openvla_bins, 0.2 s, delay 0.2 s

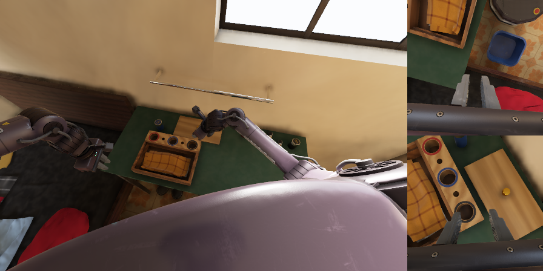R -30 -18 794, -38 18 91, 59 -71 39, 45. L -398 117 638, 0 51 86, -1 86 -51, 18. Base. Camera 853, 0 -51 -86

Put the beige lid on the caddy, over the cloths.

143 110 132 131 129 143 105 128 128 128 128 128 128 42 128 128 128
